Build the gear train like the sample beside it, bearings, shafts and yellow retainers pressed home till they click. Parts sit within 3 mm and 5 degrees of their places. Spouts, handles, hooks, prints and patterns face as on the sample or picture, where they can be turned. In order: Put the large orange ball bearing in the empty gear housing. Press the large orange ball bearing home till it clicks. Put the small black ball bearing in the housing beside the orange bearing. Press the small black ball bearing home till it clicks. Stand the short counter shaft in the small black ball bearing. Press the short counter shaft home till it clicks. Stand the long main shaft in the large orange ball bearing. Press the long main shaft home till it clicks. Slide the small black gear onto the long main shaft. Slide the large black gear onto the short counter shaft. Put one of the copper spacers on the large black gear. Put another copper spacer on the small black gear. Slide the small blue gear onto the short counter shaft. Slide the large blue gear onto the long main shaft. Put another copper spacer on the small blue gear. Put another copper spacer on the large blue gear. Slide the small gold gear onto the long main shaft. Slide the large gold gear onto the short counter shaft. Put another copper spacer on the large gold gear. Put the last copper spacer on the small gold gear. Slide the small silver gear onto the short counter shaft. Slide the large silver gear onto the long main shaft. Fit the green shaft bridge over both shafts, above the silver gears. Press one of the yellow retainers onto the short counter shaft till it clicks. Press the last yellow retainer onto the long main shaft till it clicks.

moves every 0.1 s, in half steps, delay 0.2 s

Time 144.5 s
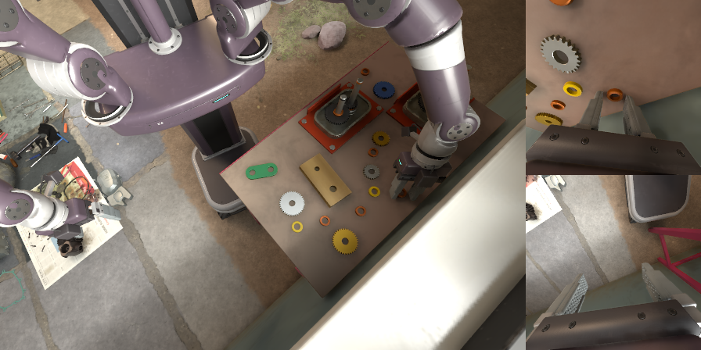C570 R380653276500600501591499542094e386531302 L580657293497592462600500491025e538559345

L498492504
L497482509
L489468527
L478456550500502500500
L469448569
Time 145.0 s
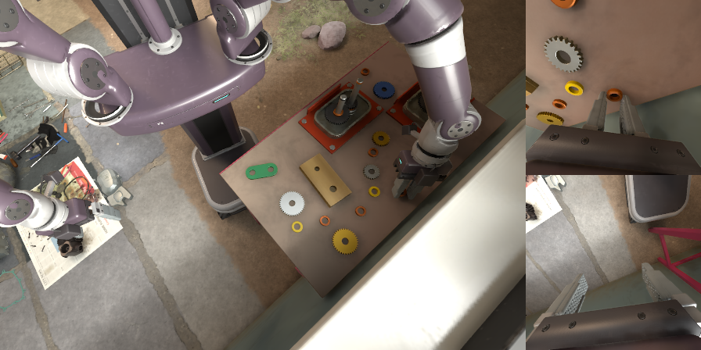C570 R380653276500600501591499542094e386531302 L580656293497592462600500491025e538557345

L464444579501504502500
L463444585
L461444586501504502500
L461444586
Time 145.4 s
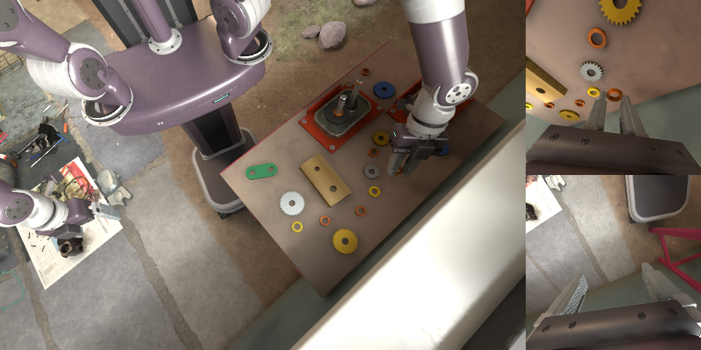C570 R380653277500600501591499542094e386531302 L574645307497592461599499490025e532544355

L462444587501504502500
L462446587
L461446586501504502500
L462448587
